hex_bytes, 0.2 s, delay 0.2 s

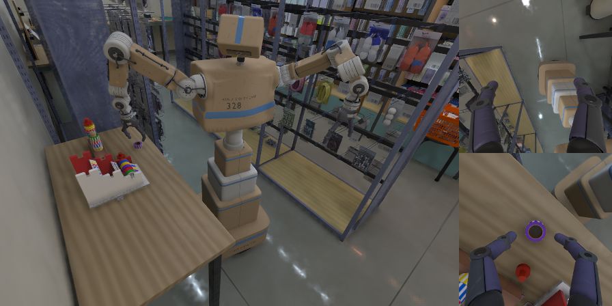R -476 715 1055, 4 98 17, 97 0 -25, 65, tips 0 -41 146, 0 41 146. L 507 537 860, 0 100 0, -91 0 -42, 126, tips 0 75 146, 0 -74 147. Base. Camera 772, 3 60 80, 100 -5 0

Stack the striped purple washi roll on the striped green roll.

7F281087C8008008008DA8008367FF8007C4800800800800800800800000800800800800800800800800800
